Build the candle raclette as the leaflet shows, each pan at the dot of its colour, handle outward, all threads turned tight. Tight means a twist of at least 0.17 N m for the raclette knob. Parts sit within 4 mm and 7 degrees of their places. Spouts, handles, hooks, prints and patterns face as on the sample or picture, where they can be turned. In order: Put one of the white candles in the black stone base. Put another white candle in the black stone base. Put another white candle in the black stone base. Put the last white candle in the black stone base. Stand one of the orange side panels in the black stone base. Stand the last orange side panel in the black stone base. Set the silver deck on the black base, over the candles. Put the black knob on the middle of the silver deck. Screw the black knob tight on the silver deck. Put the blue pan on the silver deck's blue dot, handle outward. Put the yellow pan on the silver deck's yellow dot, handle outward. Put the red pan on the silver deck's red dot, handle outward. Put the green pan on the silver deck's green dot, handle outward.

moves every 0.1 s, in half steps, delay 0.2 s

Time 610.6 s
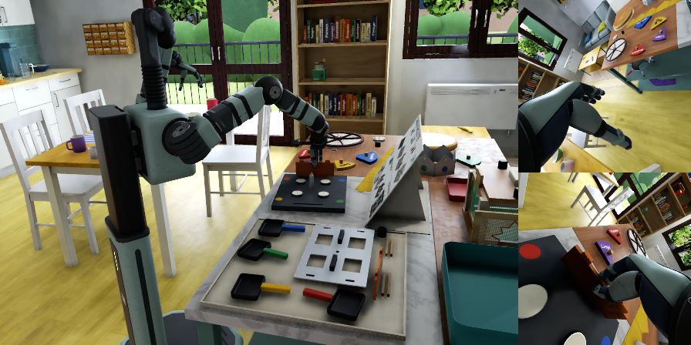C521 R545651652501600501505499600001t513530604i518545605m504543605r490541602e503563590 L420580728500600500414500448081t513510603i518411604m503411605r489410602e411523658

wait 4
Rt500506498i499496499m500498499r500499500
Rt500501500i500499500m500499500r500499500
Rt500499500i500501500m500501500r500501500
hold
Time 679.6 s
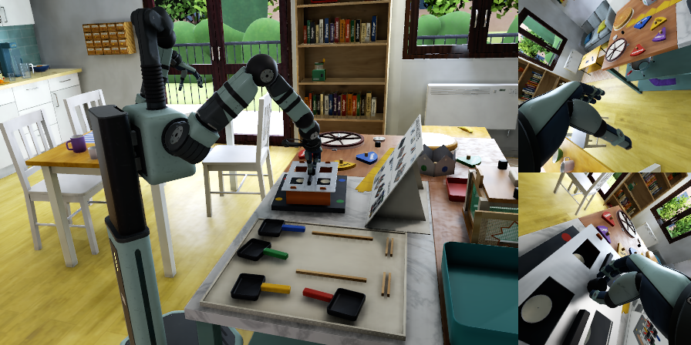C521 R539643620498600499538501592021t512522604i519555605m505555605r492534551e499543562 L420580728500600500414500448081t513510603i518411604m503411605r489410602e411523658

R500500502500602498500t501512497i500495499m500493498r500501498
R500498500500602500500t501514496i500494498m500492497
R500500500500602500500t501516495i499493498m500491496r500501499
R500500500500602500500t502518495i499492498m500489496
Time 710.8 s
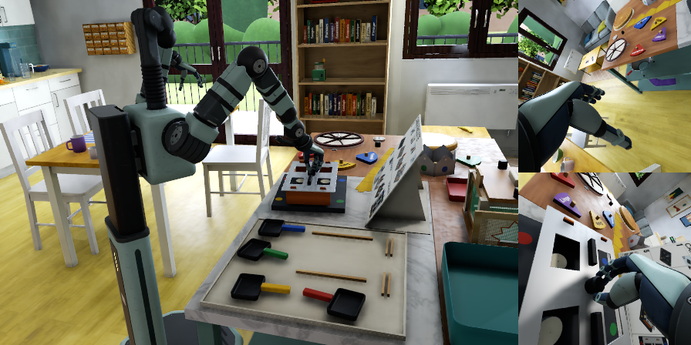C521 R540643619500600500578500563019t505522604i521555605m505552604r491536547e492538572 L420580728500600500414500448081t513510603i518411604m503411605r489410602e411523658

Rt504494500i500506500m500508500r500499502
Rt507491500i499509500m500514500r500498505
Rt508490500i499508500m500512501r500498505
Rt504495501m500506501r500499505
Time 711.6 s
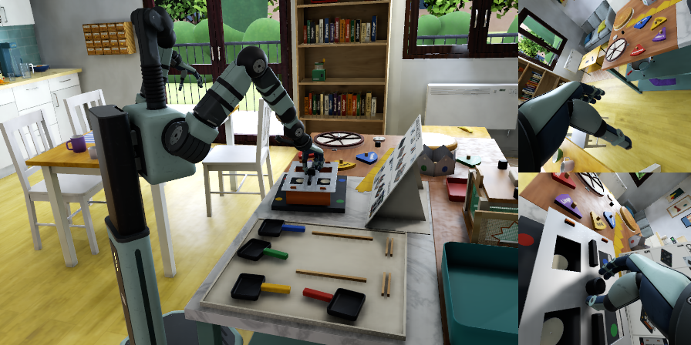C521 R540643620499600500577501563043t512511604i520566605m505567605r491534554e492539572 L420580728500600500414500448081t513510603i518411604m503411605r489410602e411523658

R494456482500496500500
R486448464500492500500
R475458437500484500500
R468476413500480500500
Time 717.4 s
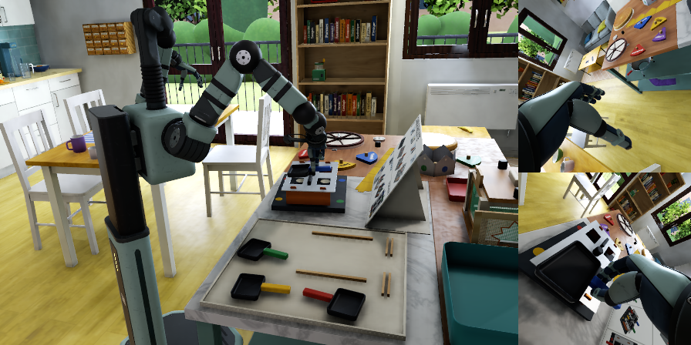C521 R540628589497600500524501597013t513525604i519550605m506550605r491536548e489534558 L420580728500600500414500448081t513510603i518411604m503411605r489410602e411523658

R555500584500498500500
R555504584500498500500
R555510584502498500500
R554514580502498500500
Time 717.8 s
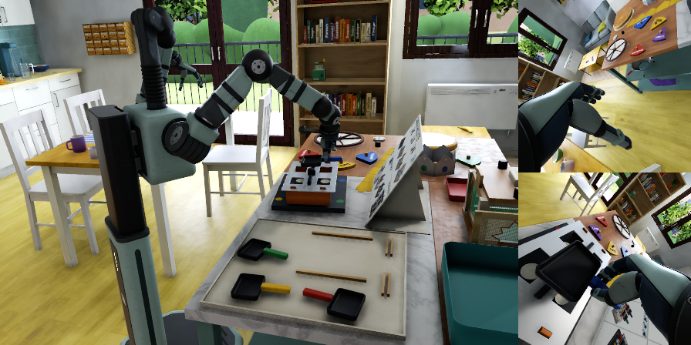C521 R552628608496600500522501598013t513525604i519550605m506550605r491536548e497542565 L420580728500600501414500448081t513510603i518411604m503411605r489410602e411523658

R545524565
R534532551500498498500
R518532529
R505526507
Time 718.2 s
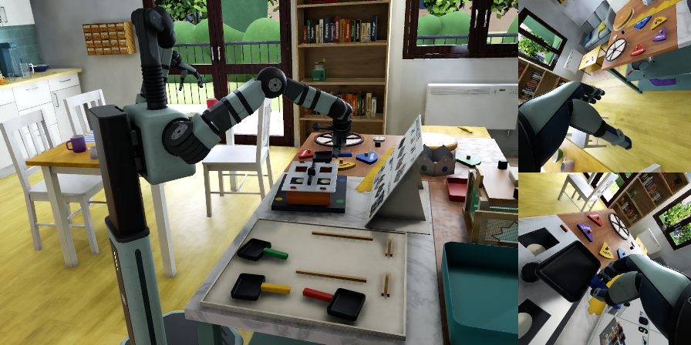C521 R563632625495600500520501598013t513525604i519550605m506550605r491536548e506556572 L420580728500600500414500448081t513510603i518411604m503411605r489410602e411523658

R498512500
hold
hold
hold
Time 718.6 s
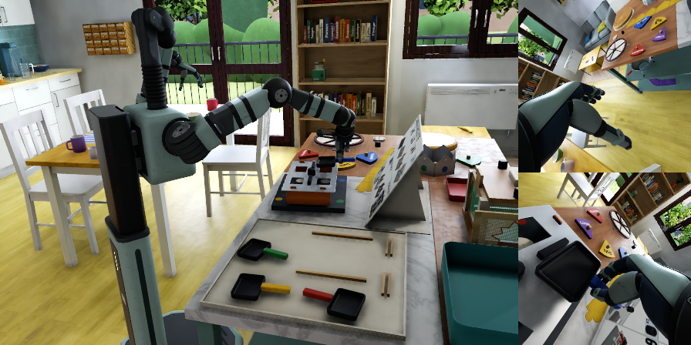C521 R566638629496600500520501598013t513525604i519550605m506550605r491536548e509562575 L420580728500600500414500448081t513510603i518411604m503411605r489410602e411523658

hold
hold
hold
R498510500501502504500
R498522502500502508500
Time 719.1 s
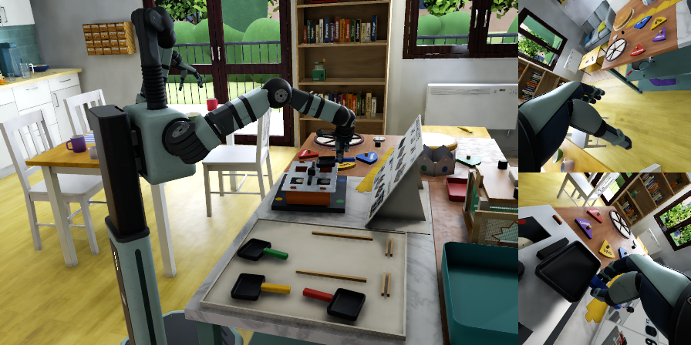C521 R566638629496600500520501598013t513525604i519550605m506550605r491536548e509562575 L420580728500600500414500448081t513510603i518411604m503411605r489410602e411523658

R498524500501502506500
R498518500
R496514499
R496510499
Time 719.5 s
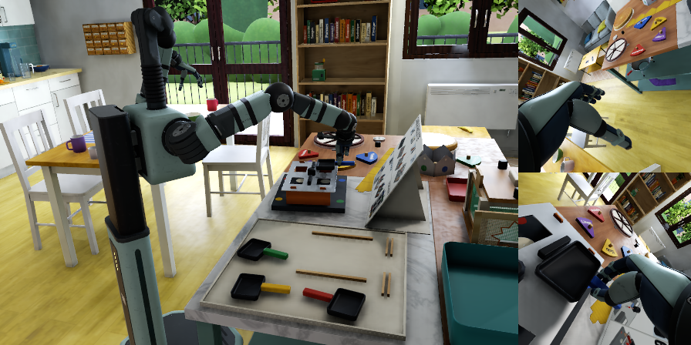C521 R566642630492600500521501598013t513525604i519550605m506550605r491536548e511566575 L420580728500600500414500448081t513510603i518411604m503411605r489410602e411523658

R496504499
hold
hold
hold
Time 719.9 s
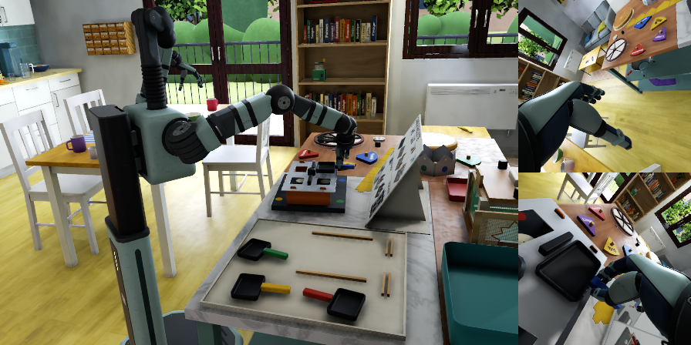C521 R566644630492600501521501598013t513525604i519550605m506550605r491536548e511568575 L420580728500600500414500448081t513510603i518411604m503411605r489410602e411523658

hold
Rt500510497i500495498m499495498
Rt499500500i500499500m500499500
Rt500499500i500501500m500501500
hold
Rt500500499i500501500m500501500
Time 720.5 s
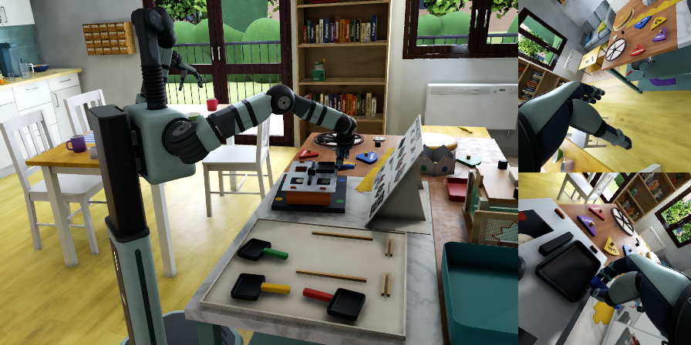C521 R566644630492600501521501598014t512524604i520551605m505551605r491536548e511568575 L420580728500600500414500448081t513510603i518411604m503411605r489410602e411523658

Ri500502500m500501500
Rt500496500i500505500m500505500
Rt500492500i500509500m500509500r500499504
Rt500490500i500511500m500512500
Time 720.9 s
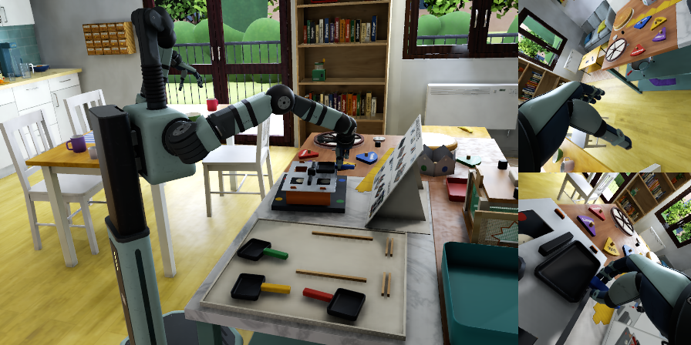C521 R566644630492600501521501598017t512522604i520552605m506552605r491536548e511568575 L420580728500600500414500448081t513510603i518411604m503411605r489410602e411523658

Rt500492500i500510500m500510500r500499505
Rt500496500r500499504
Rr500499503
Rr500499502
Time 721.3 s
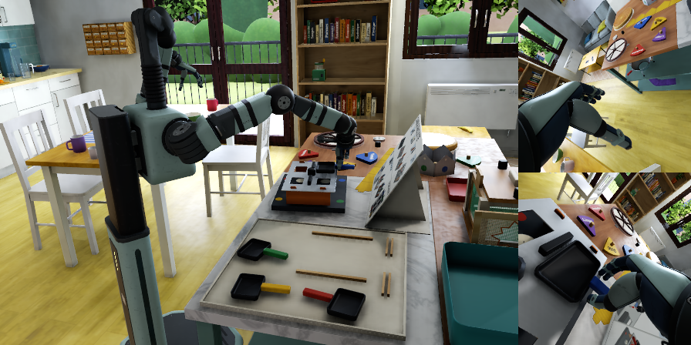C521 R566644630492600501521501598040t512513604i520565605m506565605r491535552e511568575 L420580728500600500414500448081t513510603i518411604m503411605r489410602e411523658

hold
R498492498
R498480498
R495466487500506500500
R489454467498518500500
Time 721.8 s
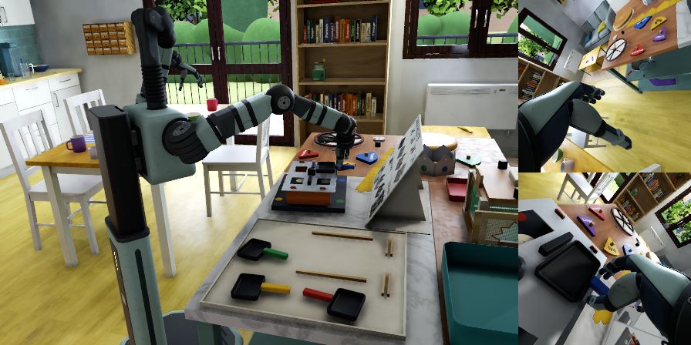C521 R566644630492600500521501598042t512512604i520566605m506566605r491533555e511567575 L420580728500600500414500448081t513510603i518411604m503411605r489410602e411523658

R483458441498532500500
R474474414496548499500
R470490397496556499500
R469498393496558499500
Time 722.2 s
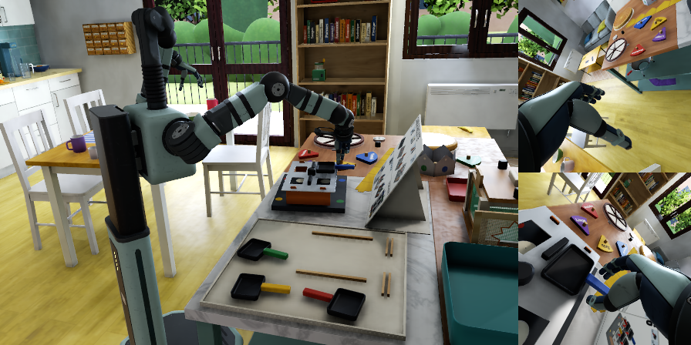C521 R565636625492600500530502595042t512512604i520566605m506567605r491533555e506555572 L420580728500600500414500448081t513510603i518411604m503411605r489410602e411523658

R469506393496558499500
R468508395496558499500
R466506396496556501500
R464506396496556501500
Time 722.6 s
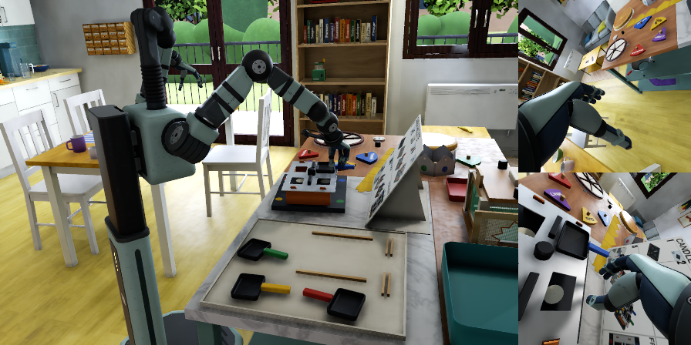C521 R558635600494600501571504571042t512512604i520566605m506567605r491533555e495540567 L420580728500600500414500448081t513510603i518411604m503411605r489410602e411523658

R462508395496556499500
R462508395496556499500
R462510397496556499500
R459510399496556499500
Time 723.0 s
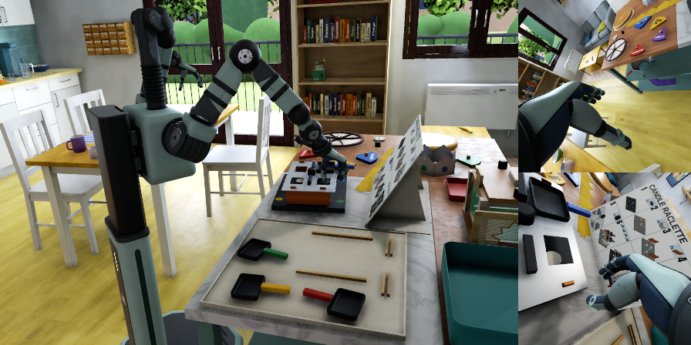C521 R552636580495600501592505539042t512512604i520566605m506567605r491533555e487533563 L420580728500600500414500448081t513510603i518411604m503411605r489410602e411523658

R457510398496554501500
R457510398496554501500
R455512400498556500500
R454512402498556498500
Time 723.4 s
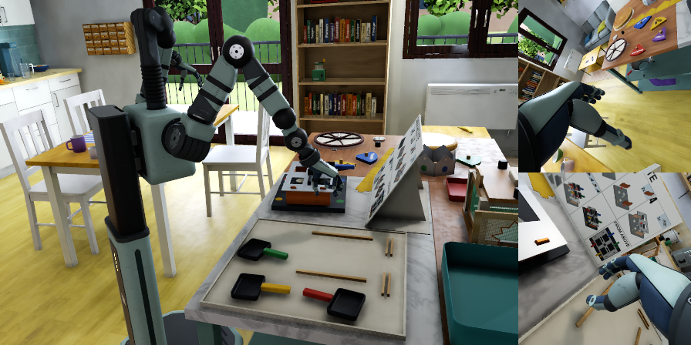C521 R543639554496600500600504492042t512512604i520566605m506567605r491533555e483530562 L420580728500600500414500448081t513510603i518411604m503411605r489410602e411523658

R452512401496554499500
R450514401498554500500
R450514403498556500500
R446516404498556500500
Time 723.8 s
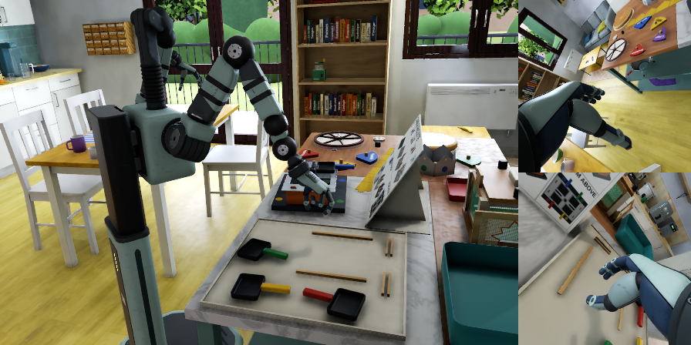C521 R535641535497600500590503457042t512512604i520566605m506567605r491533555e484530560 L420580728500600500414500448081t513510603i518411604m503411605r489410602e411523658

R446516404498556500500
R446516404498556500500
R443516405498556500500
R441516407498558500500
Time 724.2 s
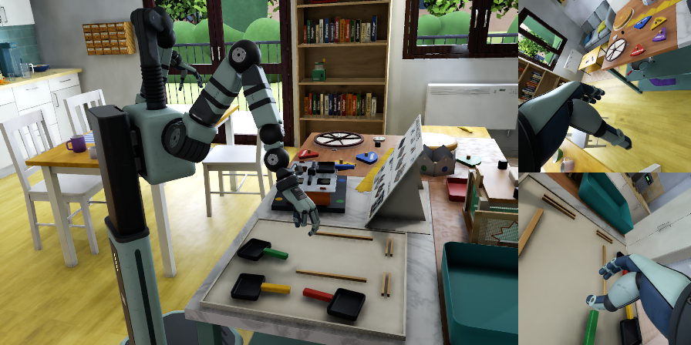C521 R522644511498600500560502420042t512512604i520566605m506567605r491533555e489533555 L420580728500600500414500448081t513510603i518411604m503411605r489410602e411523658

R440518409498558500500
R440520411498558500500
R443522416498556498500
R448522423498550498500
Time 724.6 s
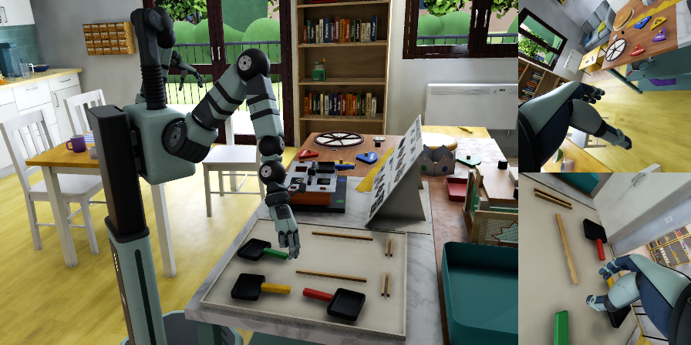C521 R510648490498600500520501402042t512512604i520566605m506567605r491533555e494539546 L420580728500600500414500448081t513510603i518411604m503411605r489410602e411523658

R456518441498540500500
R469514462500526500500
R484508480500514500500
hold
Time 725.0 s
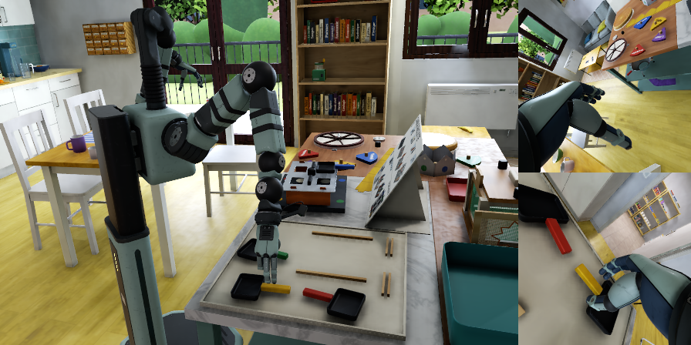C521 R500653475500600500485500401042t512512604i520566605m506567605r491533555e498546535 L420580728500600501414500448081t513510603i518411604m503411605r489410602e411523658

hold
R498498502
hold
hold
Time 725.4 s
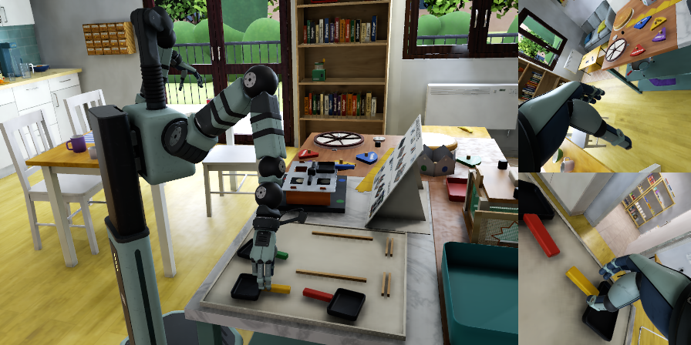C521 R498654471499600500476500403042t512512604i520566605m506567605r491533555e498547533 L420580728500600501414500448081t513510603i518411604m503411605r489410602e411523658

R495512503500502500500t500502500i500498500m500498500
R492526506t500505500i500495500m500495500
R493526505t500505500m500495500
R496520501t500504500i500495500m500495500
